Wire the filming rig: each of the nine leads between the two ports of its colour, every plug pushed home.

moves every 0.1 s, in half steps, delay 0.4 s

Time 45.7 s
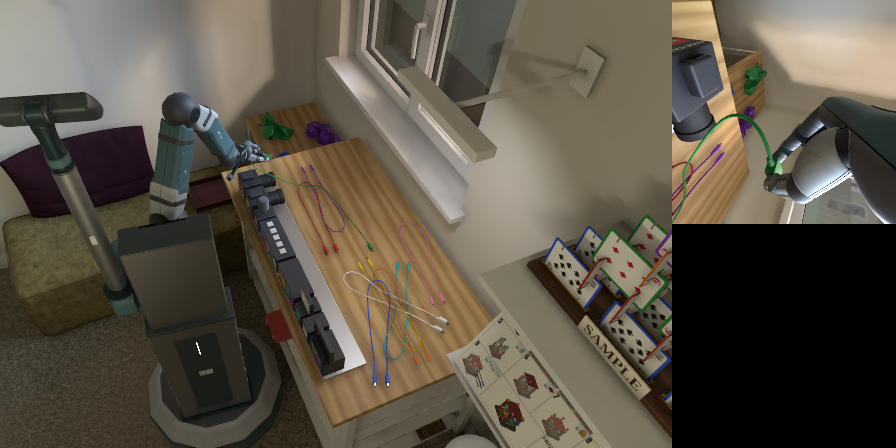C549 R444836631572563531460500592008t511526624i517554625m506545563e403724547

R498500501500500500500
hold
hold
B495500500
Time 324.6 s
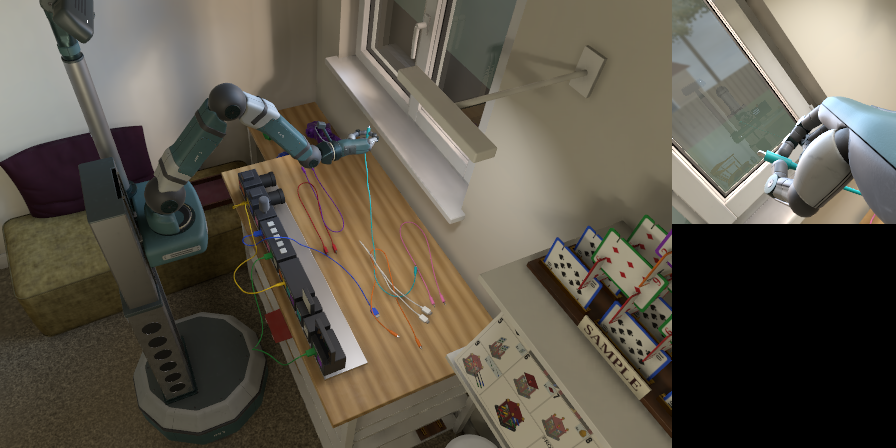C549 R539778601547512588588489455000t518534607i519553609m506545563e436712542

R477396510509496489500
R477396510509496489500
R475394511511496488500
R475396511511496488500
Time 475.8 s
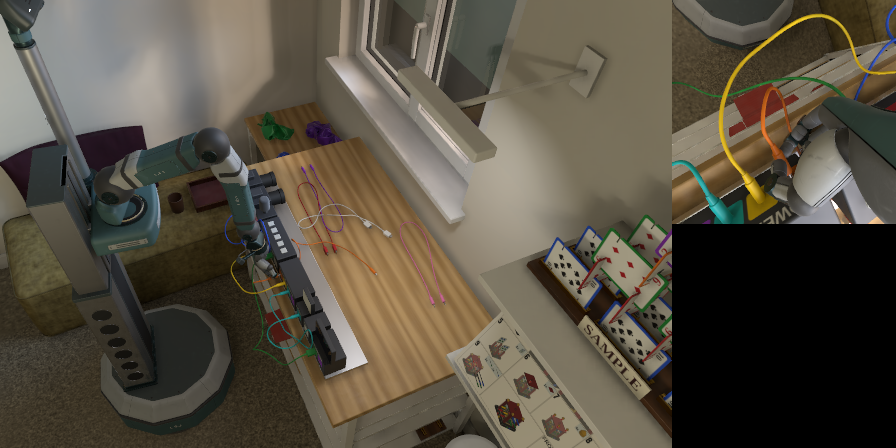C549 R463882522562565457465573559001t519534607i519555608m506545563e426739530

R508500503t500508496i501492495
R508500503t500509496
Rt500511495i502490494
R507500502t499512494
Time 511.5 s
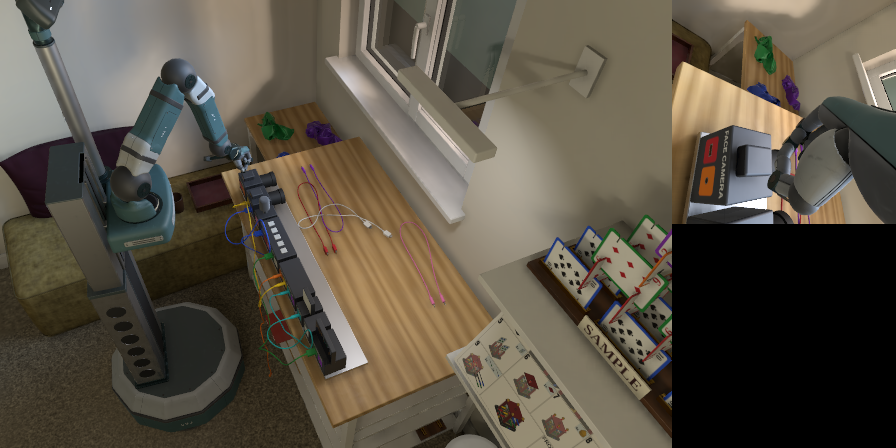C549 R428856632527596494523500597000t518539605i520549606m506544564e396721583

Rt502513493i503488492m500500501
Ri502490493m500501498
Rt501506496i501495496m500500497
Rt500502499i500499499m500500497
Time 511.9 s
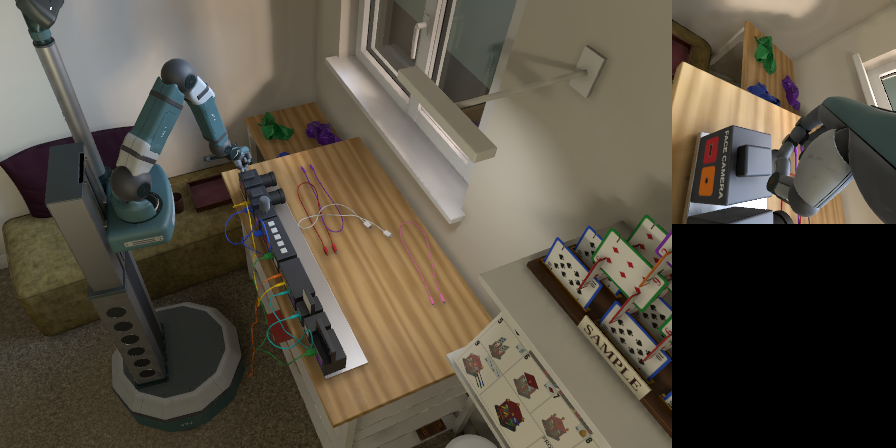C549 R428856632527596494523500597000t518537605i520551607m506544564e396721583

Rt500498500i500502501m500500497
Rm500501500
Rm500500503
Rt500501499i500499499m500499505
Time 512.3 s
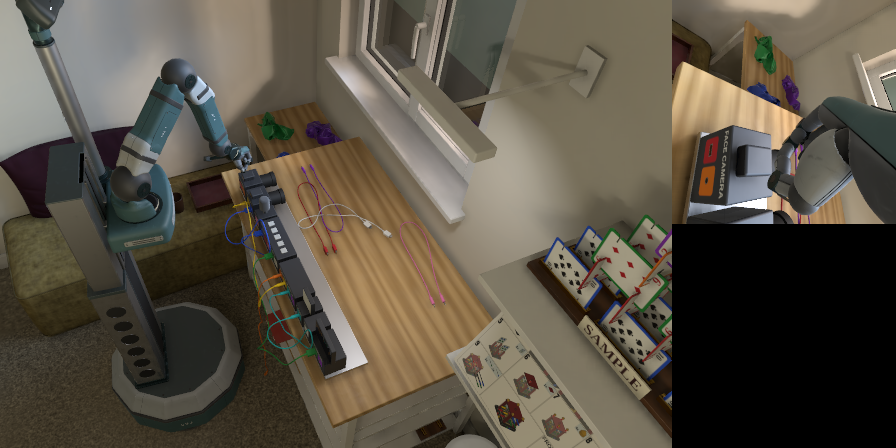C549 R428856632527596494523500597000t518539605i520549606m506545564e396721583

Rt501508497i501493496
Rt501513493i502488492m500500501
Rt501511495i502490494m500500497
Rt501506497i501495497
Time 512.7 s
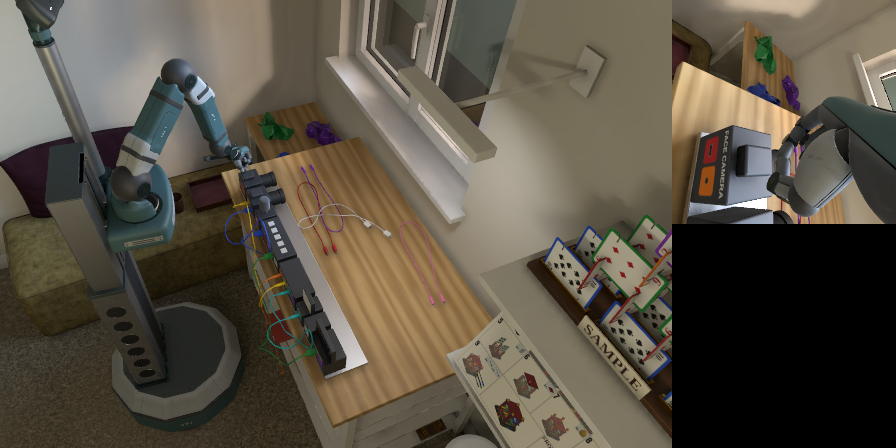C549 R428856632527596494523500597000t518537605i520551607m507545563e396721583

Rt501502499i501499499m500500497
Rt500498500i500502501m500500497
Rm500501500
Rm500500503
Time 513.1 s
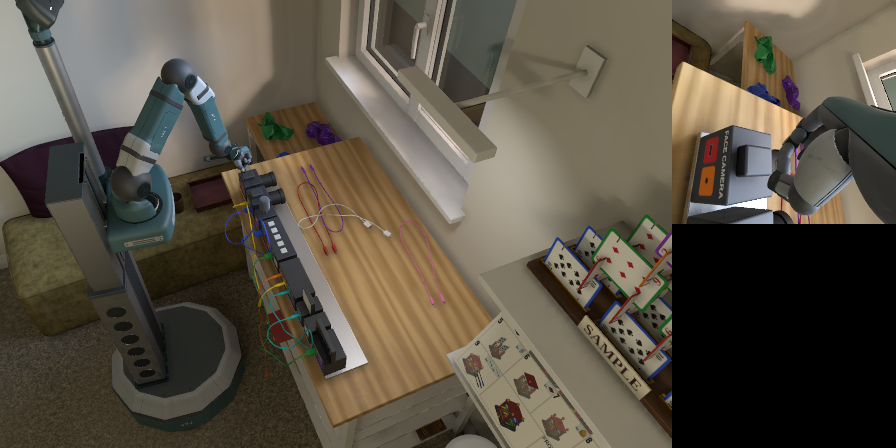C549 R428856632527596494523500597000t518539605i520549606m507544566e396721583

Rm500500504
Rt501506498i501495497m500499504
Rt501512494i502490493m500500501
Rt502513493i502488492m500500499
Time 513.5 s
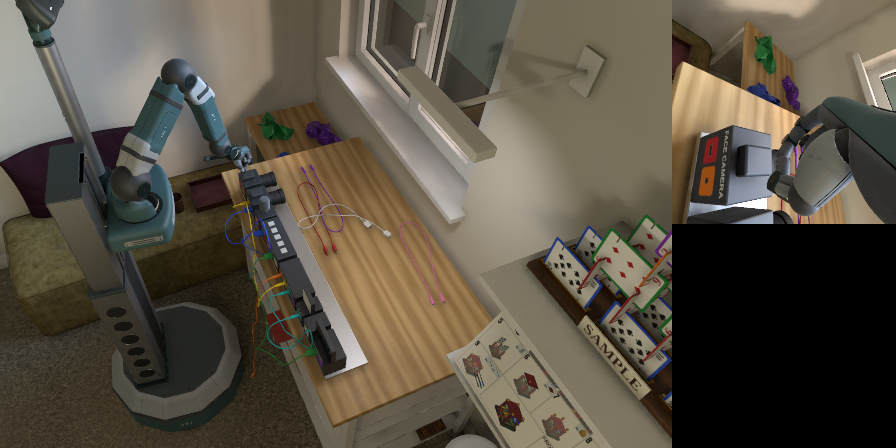C549 R428856632527596494523500597000t518537605i520551607m507544562e396721583

Rt501509495i501492495m500500497
Rt501505498i501496498m500500497
Rt501500500i501500500m500500497
Rt500498500i500502501m500501498
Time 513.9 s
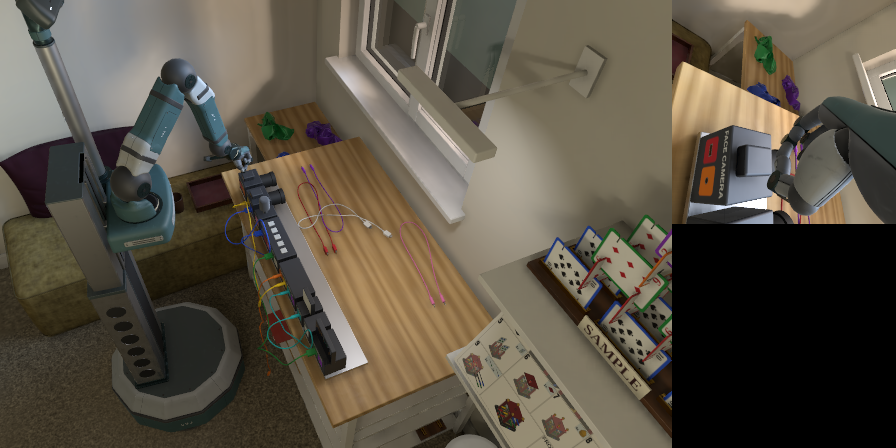C549 R428856632527596494523500597000t518539605i520549606m507544567e396721583

Rm500501501
Rm500500503
Rt501505498i501496498m500499504
Rt502511495i502491494
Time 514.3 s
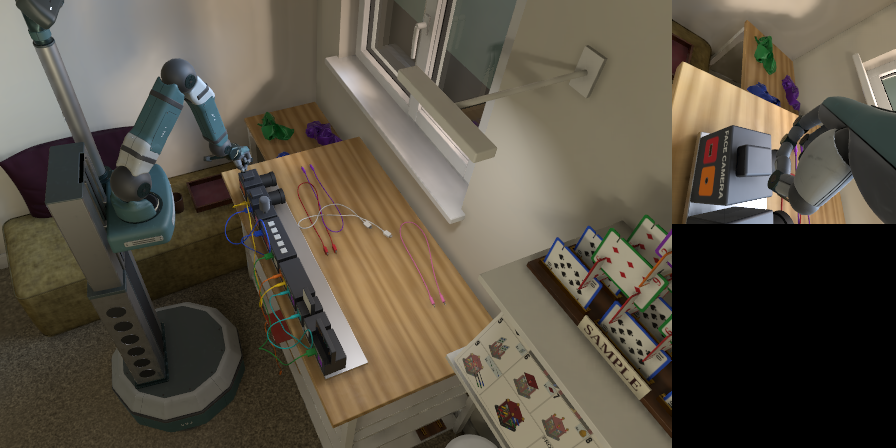C549 R428856632527596494523500597000t518539605i521549606m507544563e396721583

Rt502513493i502488492m500500499
Rt501508496i501492495m500500497
Rt501504498i501496497
Rt500499500i501500500m500500497
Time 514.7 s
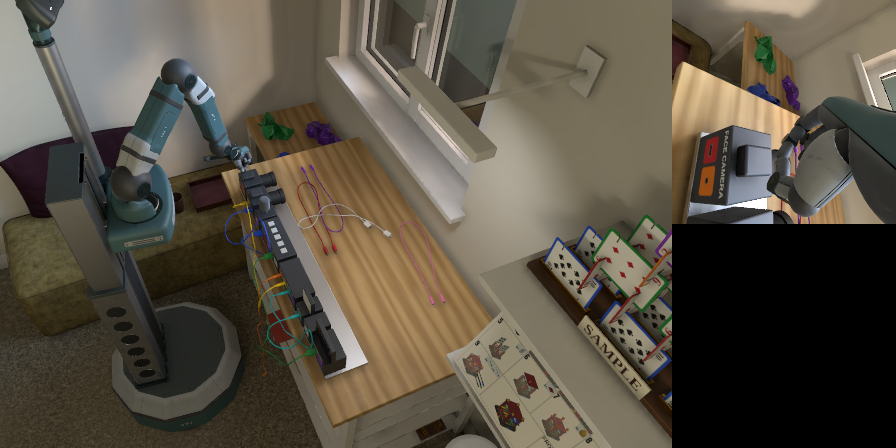C549 R428856632527596494523500597000t517537605i520551607m507545565e396721583

Ri500501500m500501499
Rm500500502
Rm500500504
Rt501506498i501494497
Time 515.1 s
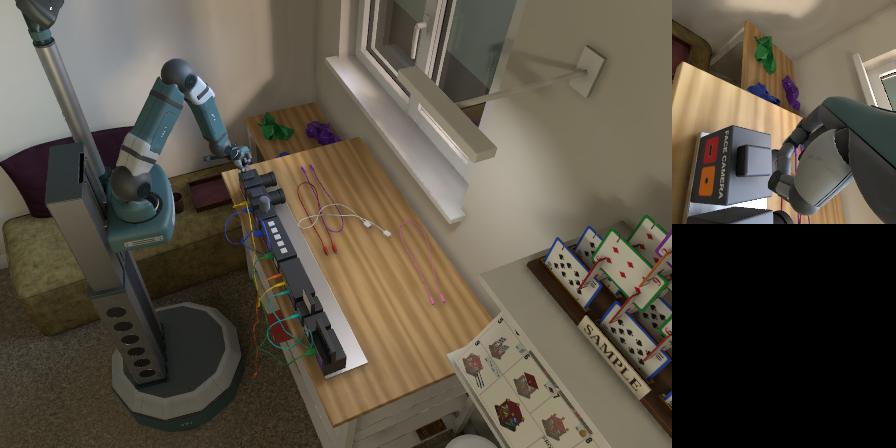C549 R428856632527596494523500597000t517539605i519550607m507544564e395721583

Rt502511494i502489493
Rt502513493i502488492m500500499
Rt501508496i501493495m500500497
Rt501504498i500496497
